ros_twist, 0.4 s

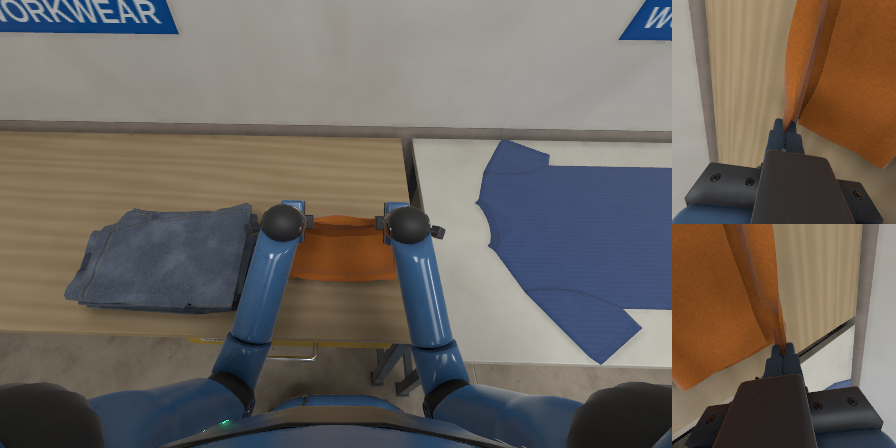R 566 -136 894, 61 -1 -79, 79 -2 61, 6. L 571 96 895, 61 -2 -79, -79 2 -61, 5. Base. Head 0 55. Camera 103 0 1545, 57 0 -82, 0 -100 0

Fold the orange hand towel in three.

right_twist: {linear: {x: -0.081, y: 0.002, z: -0.031}, angular: {x: -0.02, y: -0.22, z: 0.00}}
right_gripper: {position: 0.006}
left_twist: {linear: {x: -0.082, y: 0.002, z: -0.033}, angular: {x: -0.02, y: -0.22, z: 0.01}}
left_gripper: {position: 0.005}
cmd_vel: {linear: {x: 0.000, y: 0.000}, angular: {z: 0.000}}
head: {pan: 0.00, tilt: 0.00}
